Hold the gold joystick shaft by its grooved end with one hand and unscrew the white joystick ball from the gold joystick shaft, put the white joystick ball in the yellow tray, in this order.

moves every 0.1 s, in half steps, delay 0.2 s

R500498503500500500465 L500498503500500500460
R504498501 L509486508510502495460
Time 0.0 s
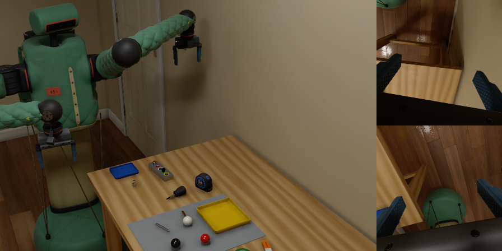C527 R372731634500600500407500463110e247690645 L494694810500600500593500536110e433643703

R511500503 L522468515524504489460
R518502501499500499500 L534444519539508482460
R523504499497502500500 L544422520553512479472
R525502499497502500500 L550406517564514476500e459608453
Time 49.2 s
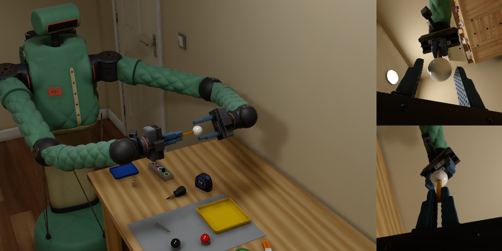C527 R488692614585501552494401512008e351733666 L502692622415499448530581450047e520712774

R497496503522500512500e508474500 L496496502478500488500
R494496503558500535500 L496496502440500465500
R494494500586502551500 L494496500414498449500
R496496502595502557500 L494498500405498443500
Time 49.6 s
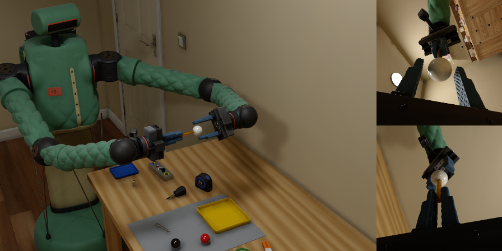C527 R488692614585501552501400501008e351732665 L502692622415498448535572440047e519713774

R496496502595502557500e510474498 L494496503405498443500
R496494502596502558500 L494496500404498442500
R494496500595502557500 L494496500404498442500
R494496503598502557500e511474497 L496496502404500442500
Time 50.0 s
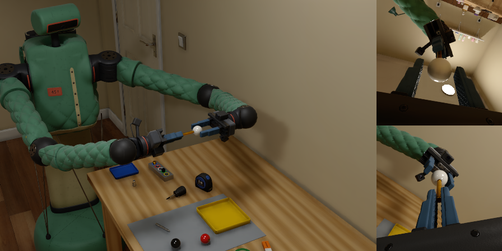C527 R488692614585502552539431439008e349731664 L501692622415498448552500415047e518720772

R496496504595502557500 L496496502405500443500
R496494502595502557500 L496496502405498443500
R496494502596502558500 L496496502404498442500
R496494502598502557500e511470497 L496496502404498442500
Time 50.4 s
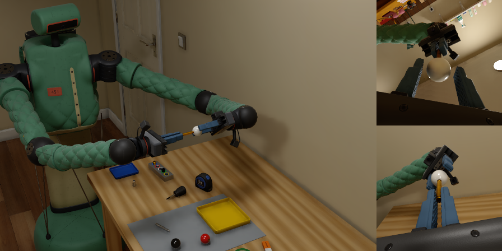C527 R488692614586502552552507415008e347730662 L501692622414499448536426443047e515727768

R496494502596502555500 L494494500405498443500
R496496502598502557500 L494496500402498443500
R496496504596500558500 L494496500402498443500
R494496503595500557500e513472501 L496496502405498443500
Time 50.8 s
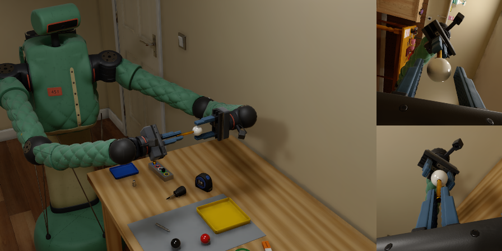C527 R488692614586501552531579447008e345728661 L501692622415499448496401509047e512733765

R496496502595502557500 L496494502404500442500e474520467
R494494500595502557500 L496496502404498442500
R496494502598502557500 L494496500404498442500
R497496503596502558500e514472502 L496496502404498442500
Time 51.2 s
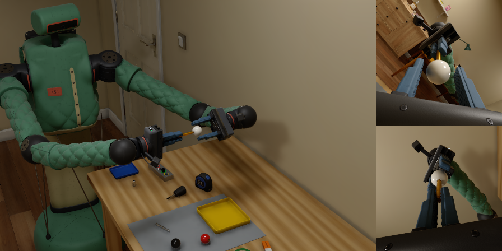C527 R488692614585502552490599513008e343726659 L501692621415499448459440569047e508739762

R497496503595502557500 L496496502405500443500
R496494502596502558500 L496496502402500440500
R496496502595502557500e516474504 L494496500405498443500
R494494503598502557500 L494496500404498442500
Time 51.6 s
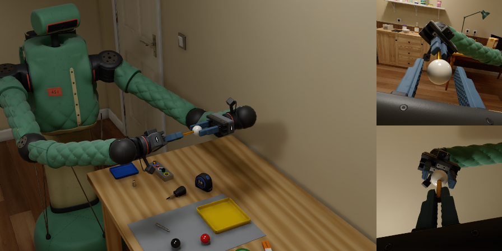C527 R488692614585502552455555571008e341723657 L500692621415499448449518584047e504745757

R494496503595502557500 L496496502404498442500
R497496503595502557500e516472504 L496494502405498443500
R496494502595502557500 L496496502405500443500
R494494500596502558500 L496496502404500442500
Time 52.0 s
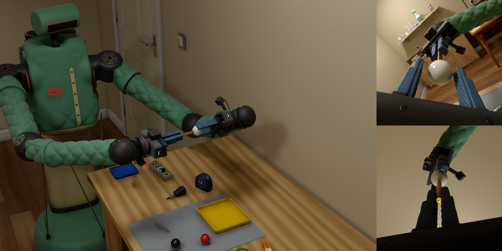C527 R488692614585501552450475583008e339721656 L500692621415499447472585544047e499749753

R496496502575502546500 L496496502425498454500
R497496503535500522500 L497496500463498478500
R496494504509500505500
hold
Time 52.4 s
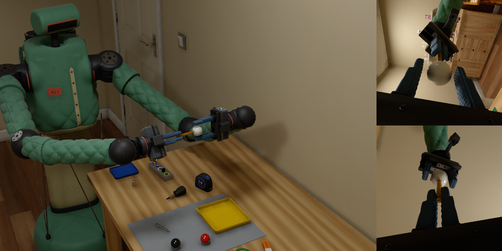C527 R488692614585502552471419550008e336717654 L500692621415499448506599487047e495752749

hold
L496496502501500499460
L496496502501500499460
L496496502500500500460
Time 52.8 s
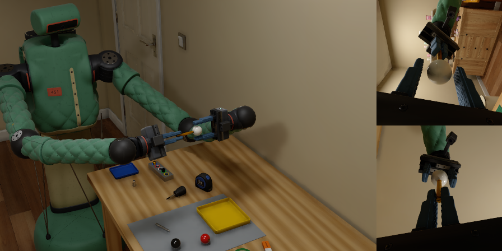C527 R488692614585502552472418549008e336716654 L500692621415498448507599485047e495753749

L496496502
L496496502500500500490
L496496502500500500490
R497496503481500488500e527490512 L496496502522500512490
R497496503450500469500 L496496502556502534500
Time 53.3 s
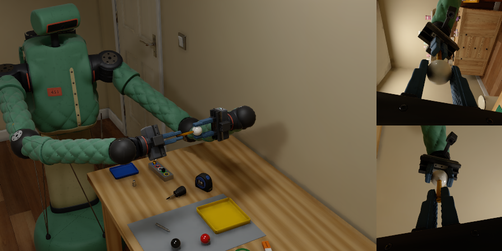C527 R488692614585502552472418549008e336716654 L500692621415498448507599486033e495752749

R497494503427500455500 L496494502581502549500
R497496503419498451500 L497496503589502554500
R497496503417498448500 L497496503593502556500
R497496503419498448500e537504519 L497496503592502554500
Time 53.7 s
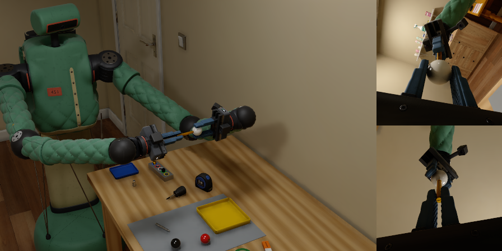C527 R488692614585502552458443571008e337717654 L500692621415499448486597520033e497751751

R496496502419498448500 L496494502592502554500
R496494502417498448500 L496494502593500556500
R497496503418498450500 L496496502593500556500
R499496504418498450500e537498519 L497496503591502556500
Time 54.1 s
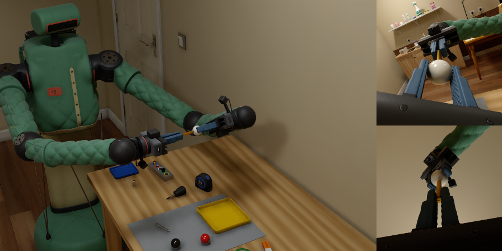C527 R488692614585502552448511585008e339721656 L500692621415499448455550574033e501747755

R497496503418498450500 L497496503591502556500
R496496502418498450500 L496494502592502554500
R496496504418498450500e534496516 L496494502592502554500
R496496504418498450500 L496496502592502554500
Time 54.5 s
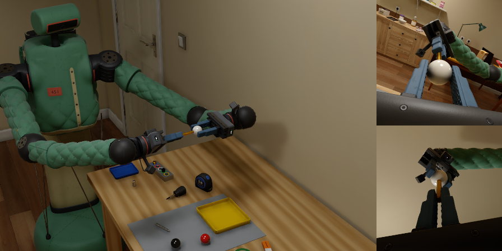C527 R488692614585502552464574557008e341724658 L500692621415498448450473582033e506742759

R497496503418498450500 L496494502591502556500
R497496503418498450500 L497496503592502554500
R499496504417498451500e532488516 L499496504592502554500
R497494503415498450500 L500494503593502556500
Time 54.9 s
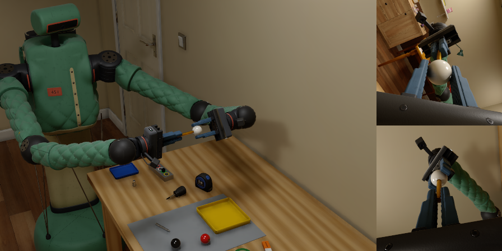C527 R488692614586501552497600502008e343727659 L500692621415499448476412542033e510737763

R494494503417498451500 L499494504591502556500
R494496503418498450500e529488513 L500496503592502554500
R496496502418498450500 L502496504593502556500
R496496502419498451500 L502496504591500553500
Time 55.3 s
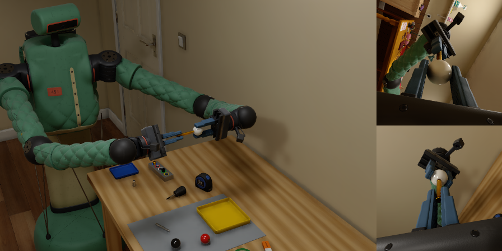C527 R488692614585502552531578446008e345728661 L500692621414498448516404477033e513731766

R494496500417498448500 L503496506593500556500
R494496500417498448500e522486512 L503496506592502554500
R494494500418500450500 L502494504592502554500
R494494500418500450500 L500494503592502554500
